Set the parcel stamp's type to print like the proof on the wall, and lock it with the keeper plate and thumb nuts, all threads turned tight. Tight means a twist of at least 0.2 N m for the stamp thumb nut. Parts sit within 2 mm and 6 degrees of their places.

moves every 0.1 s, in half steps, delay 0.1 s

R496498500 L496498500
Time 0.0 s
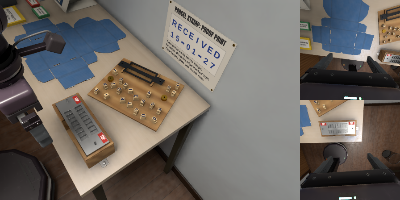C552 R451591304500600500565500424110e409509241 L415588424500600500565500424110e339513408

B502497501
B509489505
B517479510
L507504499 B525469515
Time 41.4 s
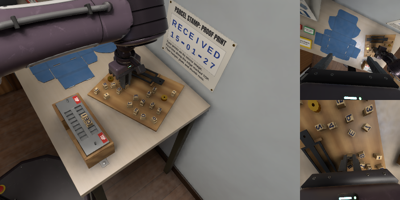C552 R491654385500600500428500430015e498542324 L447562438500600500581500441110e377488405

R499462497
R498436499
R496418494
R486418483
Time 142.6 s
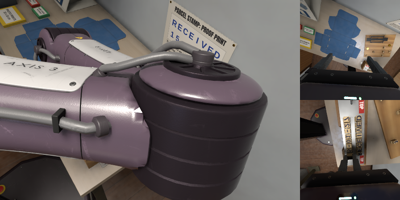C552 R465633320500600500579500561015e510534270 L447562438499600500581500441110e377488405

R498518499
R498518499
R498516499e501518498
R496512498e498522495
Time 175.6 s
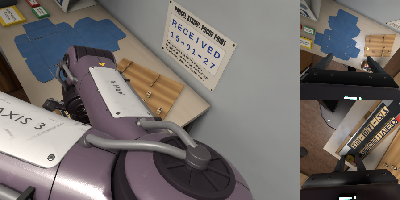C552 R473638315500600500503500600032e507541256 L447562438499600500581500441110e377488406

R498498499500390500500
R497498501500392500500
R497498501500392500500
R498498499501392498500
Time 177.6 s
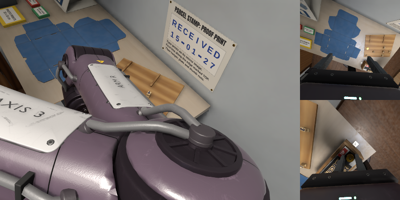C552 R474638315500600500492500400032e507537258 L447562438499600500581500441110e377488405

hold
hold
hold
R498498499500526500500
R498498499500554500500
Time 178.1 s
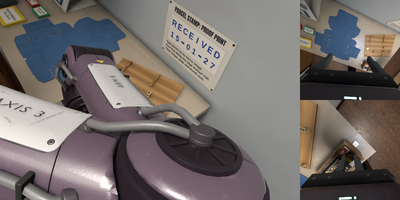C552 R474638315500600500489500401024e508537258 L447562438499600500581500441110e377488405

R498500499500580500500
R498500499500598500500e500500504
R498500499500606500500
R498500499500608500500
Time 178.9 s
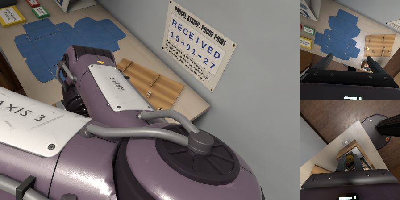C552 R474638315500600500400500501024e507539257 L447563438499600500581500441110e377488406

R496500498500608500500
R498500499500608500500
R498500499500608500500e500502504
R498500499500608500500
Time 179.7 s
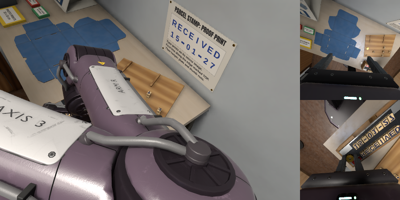C552 R474638315500600500498500600024e507540257 L447562438500600500581500441110e377488406

R498500499500608500500e502498505
R498500499500608500500
R498500499500608500500
R498500499500608500500
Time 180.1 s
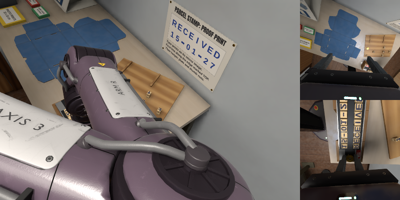C552 R474638315500600500579500561024e507541256 L447562438500600500581500441110e377488405

R498500499500608500500
R498500499500608500500
R498500499500608500500e502498505
R498500499500606500500
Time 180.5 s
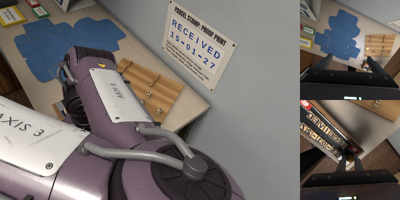C552 R474638315500600500599500483024e506542255 L447562438499600500581500441110e377488405

R498500499500588500500
R498500499500566500510
R498500499500536500507
hold
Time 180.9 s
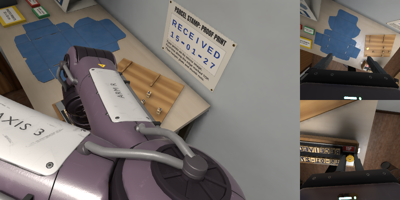C552 R474638315500600500572500431024e506542255 L447562438500600500581500441110e377488405

hold
R496498498500500500500
R496498500
R497498501500496500500
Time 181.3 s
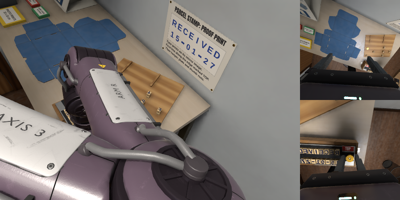C552 R474639315500600500571500429031e506542255 L447562438499600500581500441110e377488405

R497498501500474500500
R498498499500448500500
R496500498500422500500
R496500498500402500500e503492508
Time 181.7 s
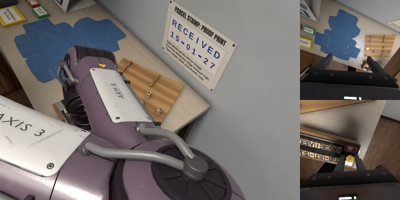C552 R474638315500600500588500452031e506542255 L447562438499600500581500441110e377488405

R498498499500394500500
R499498502501392498500
R497498501501392498500
R496498498500392500500
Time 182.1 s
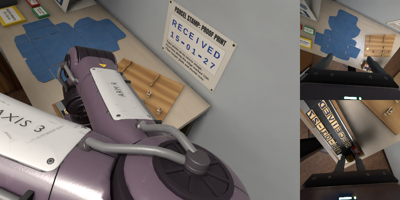C552 R474639315500600500596500529031e507541256 L447562438499600500581500441110e377488406

R496498498500392500500e503492508
R498498499501392498500
R497498501501390498500
R496500498498390499500
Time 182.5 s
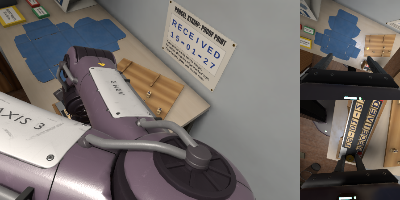C552 R474638315500600500543500590031e507540256 L447562438499600500581500441110e377488405

R498500499498392499500
R498498499500392500500
R498498499500392500500e503494503
R498498499500392500500
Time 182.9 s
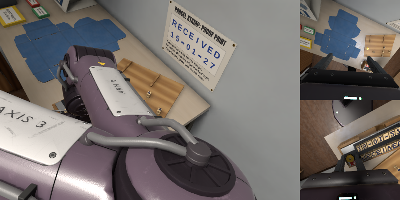C552 R474639315500600500463500593031e507541256 L447562438499600500581500441110e377488405

R497498501500392500500
R496500500500392500500e504496506
R498498499500392500500
R498498499500392500500
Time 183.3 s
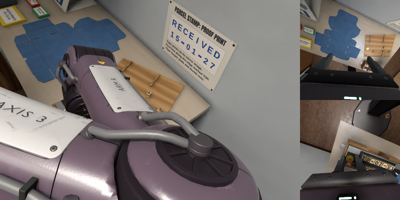C552 R473639315500600500406500535031e507540257 L447562438499600500581500441110e377488406

R497498501502392501500e502494501
R497498501502392501500
R498498499500392500500
R496500498498392499500
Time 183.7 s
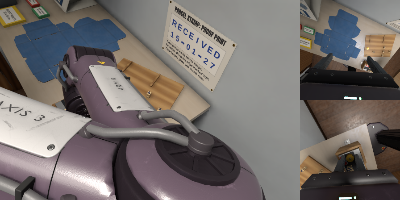C552 R474638316500600500406500465031e507539257 L447562438499600500581500441110e377488406

R496500498500392500500e501496507
R498498499500396500500
R498498499501412498500
R497498501500434500500
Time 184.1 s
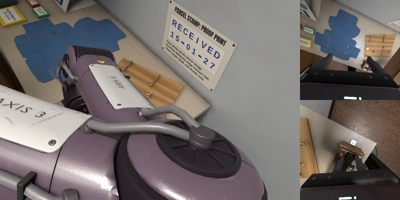C552 R474639315500600500461500408031e507538258 L447562438499600500581500441110e377488405

R498498499500464500500
R498498499
hold
R496500498500500500469
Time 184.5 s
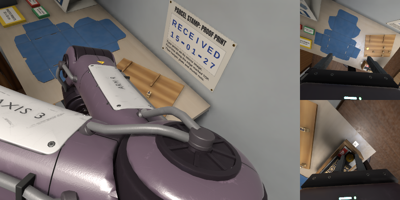C552 R474638315500600500492500400031e507538258 L447562438499600500581500441110e377488405

hold
R497498501
hold
hold
hold
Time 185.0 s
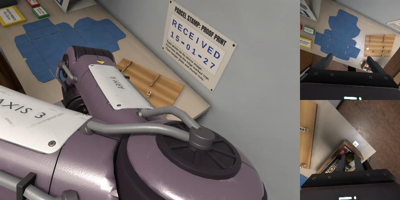C552 R473638315500600500492500400024e507538258 L447562438499600500581500441110e377488405

hold
hold
R498498499500526500500e504492506
R498498499500554500500
R498498499500580500500
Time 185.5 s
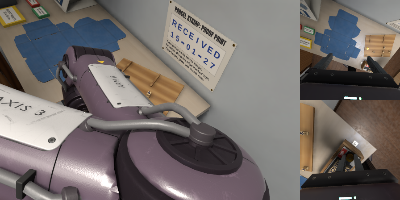C552 R473638315500600500478500402024e508538258 L447562438499600500581500441110e377488405

R498498499500598500500
R498500499500606500500
R498500499500608500500
R498500499500610500500e500502504
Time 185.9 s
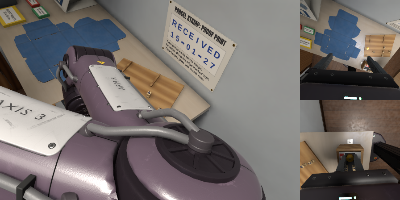C552 R474639315500600500418500442024e507539257 L447562438499600500581500441110e377488406

R496498498500610500500
R496498498500608500500
R496500498500608500500
R498500499500608500500e502498505
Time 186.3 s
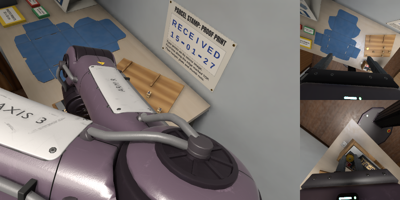C552 R474639315500600500402500522024e507540257 L447562438499600500581500441110e377488405

R496500498500608500500
R496500498500608500500
R496498498500608500500
R498498499500608500500
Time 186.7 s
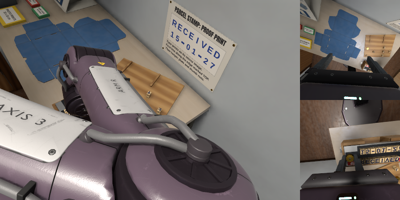C552 R474639315500600500449500586024e507540257 L447562438499600500581500441110e377488406

R497500501500608500500e503502503
R497500501500608500500
R497500501500608500500
R497500501500610500500e504500502
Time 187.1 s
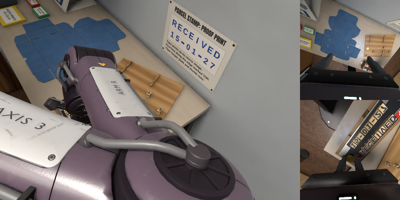C552 R474639315500600500529500596024e507541256 L447562437500600500581500441110e377488406

R497498501500610500500
R497498501500608500500
R497500501500608500500
R497500501500608500500e502498505
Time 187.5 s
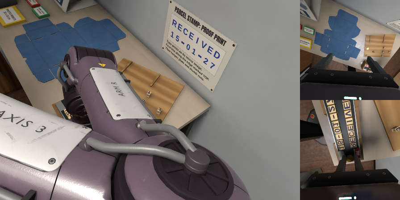C552 R474639315500600500590500543024e507541256 L447562438499600500581500441110e377488405

R497500501500608500500
R497500501500608500500
R497498501500606500500
R497500501500588500500
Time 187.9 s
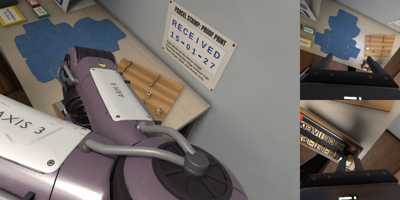C552 R473639315500600500593500464024e507542256 L447562438500600500581500441110e377488406

R497500501500566500510
R497498501500536500507
R498498499500512500500
R498500499
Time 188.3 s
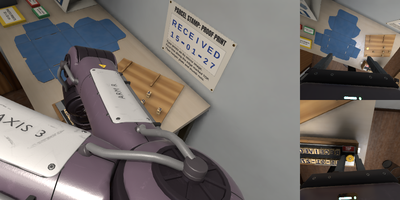C552 R473639315500600500571500430029e506543255 L447562438499600500581500441110e377488406

R498500499500496500500
R496498498500474500500
R496498498501448498500e503492508
R498498499501420498500
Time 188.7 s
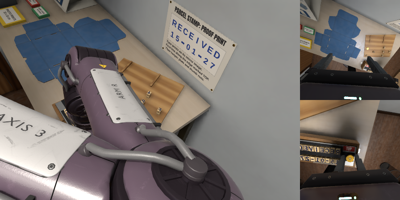C552 R473639315500600500580500440031e506543255 L447562438499600500581500441110e377488406

R497498501500402500500
R498500499500394500500
R498500499500392500500
R498498499500392500500e502492510
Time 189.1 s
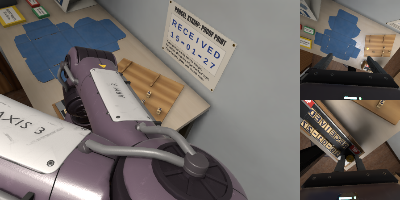C552 R474639315500600500600500510031e506542255 L447562438499600500581500441110e377488406

R497498501501392498500
R497498501501392498500
R496498498498392499500
R496498498500392500500
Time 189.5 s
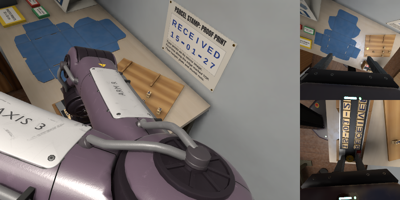C552 R474639315500600500568500573031e507541256 L447562438499600500581500441110e377488406

R498498499500392500500
R498498499500392500500e503494508
R498500499500390500500
R497498501501392498500
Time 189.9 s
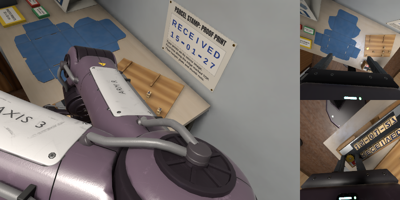C552 R474639315500600500483500598031e507540256 L447562438499600500581500441110e377488406

R496498500501392498500
R496498498500392500500e502494505
R498500499500392500500
R498500499500392500500
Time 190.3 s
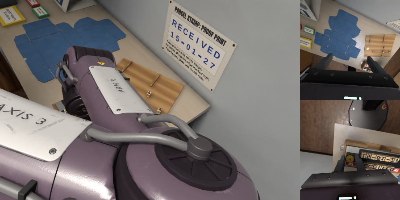C552 R473639315500600500422500562031e507540257 L447562438499600500581500441110e377488405

R498498499500392500500
R497498501500392500500e505490509
R496498500500392500500
R498498499500392500500
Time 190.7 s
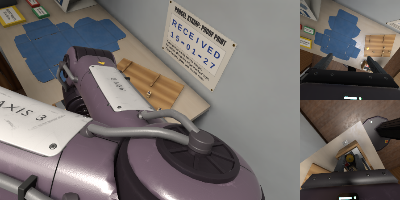C552 R474639315500600500403500475031e507539257 L447562438499600500581500441110e377488405

R496500498500392500500
R498500499500392500500
R498498499500394500500e500492509
R498498499500412500500
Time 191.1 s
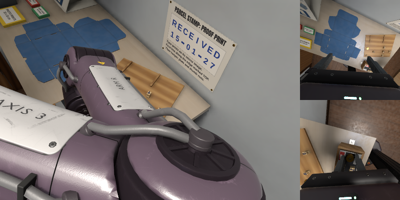C552 R474639315500600500444500417031e507539258 L447562438499600500581500441110e377488406

R497498501500434500500
R498498499500464500500
R498498499
hold
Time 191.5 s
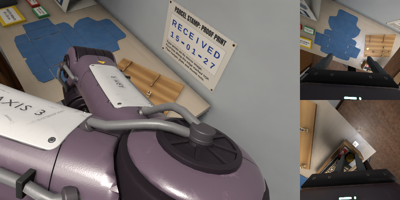C552 R474639315500600500492500400031e508538258 L447562438499600500581500441110e377488406

R497498501501500498469
hold
hold
R496500498
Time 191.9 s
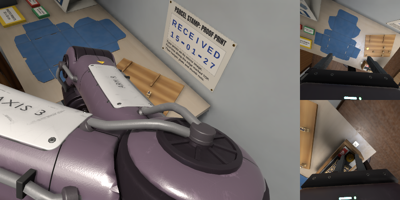C552 R474639315500600500492500400031e508538258 L447562438499600500581500441110e377488406

hold
hold
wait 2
R496500498500524500500
R496500498500550500500
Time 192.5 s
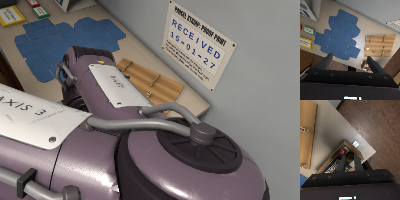C552 R474639315500600500492500400024e508538258 L447562438499600500581500441110e377488406

R496500498500574500500
R496500498500590500500
R496500498500598500500e502500505
R496500498500600500500
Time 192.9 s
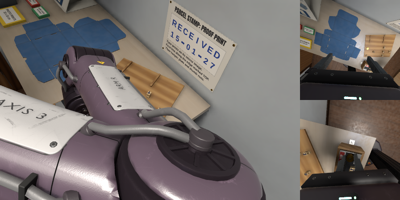C552 R474639315500600500436500424024e507539258 L447562438499600500581500441110e377488406

R498500499500600500500
R498500499500600500500
R498500499502600501500e497498501
R498500499502600501500
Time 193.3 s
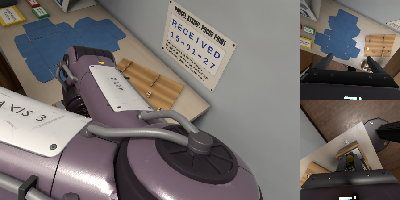C552 R474639315500600500402500480024e507539257 L447562438500600500581500441110e377488406

R498500499500598500500
R498500499500598500500
R498500499500600500500
R498500499500600500500
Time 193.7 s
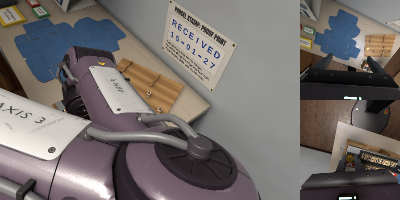C552 R474639315500600500420500560024e507540257 L447562438500600500581500441110e377488406

R498500499500600500500
R498500499500596500500e503500503
R498500499500582500500
R498500499500560500500
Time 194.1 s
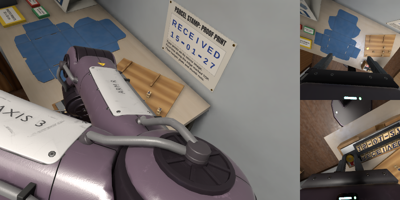C552 R474639315500600500481500598024e507540257 L447562438500600500581500441110e377488406

R498500499500532500500
hold
R498500499500502500500
hold
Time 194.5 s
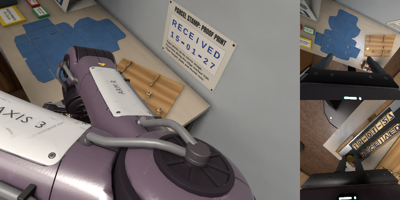C552 R474639315500600500502500600024e507541256 L447562438500600500581500441110e377488405

R498500499500504500500
R498500499500522500500
R498500499500542500500
R498500499500550500500
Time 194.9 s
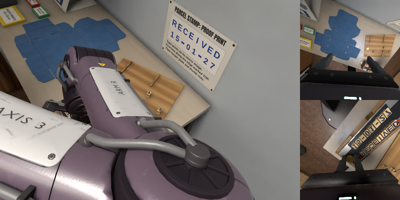C552 R474639315500600500514500599024e507541256 L447562438500600500581500441110e377488405

R498500499500552500500
R498500499500552500500e502498505
R498500499500550500500
R498500499500538500500
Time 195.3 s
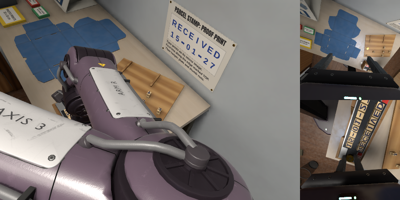C552 R474639315500600500550500586024e507541256 L447562438499600500581500441110e377488405

R498498499500498500500
hold
hold
hold
